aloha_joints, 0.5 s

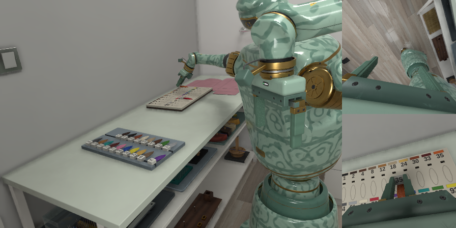R joints 122 116 -97 57 -107 68 -35, 220 -881 90, 43 -40 -81, -71 -70 -2, 22. L joints 29 129 6 132 164 -98 66, 336 333 251, -4 0 -100, 1 -100 0, 110. Torso joints 191. Base. Camera 659 782 490, -20 -92 -33, -96 24 -10
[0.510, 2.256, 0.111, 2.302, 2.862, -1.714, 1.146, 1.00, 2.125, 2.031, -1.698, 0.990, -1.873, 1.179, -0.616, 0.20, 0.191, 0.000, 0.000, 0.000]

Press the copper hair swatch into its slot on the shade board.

[0.508, 2.255, 0.110, 2.300, 2.861, -1.713, 1.145, 1.00, 2.123, 2.032, -1.697, 0.994, -1.874, 1.179, -0.613, 0.00, 0.191, -0.071, -0.069, 0.001]
